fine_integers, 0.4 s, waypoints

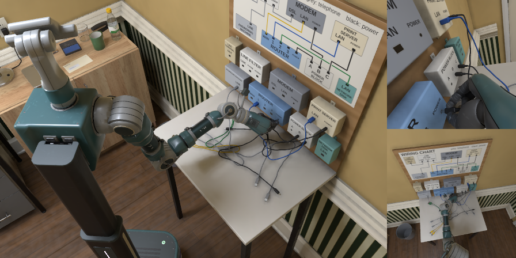R 374 -660 118, 54 -65 -53, -77 -63 0, 0, tips 7 39 123, 16 56 125, 7 45 62, -10 43 56, -22 42 50. Base. Camera -626 -486 1248, 64 11 -76, 8 -99 -8
37393,-65982,11811,22057,-10453,12156,0,686,3879,12253,1642,5579,12479,658,4494,6230,-1034,4319,5622,-2194,4176,5047,0,0,0

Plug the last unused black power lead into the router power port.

38047,-65808,11578,22121,-10426,12178,0,1806,6486,11056,2211,2872,11084,649,4505,6324,-1045,4326,5629,-2152,4173,5044,10,-4,4
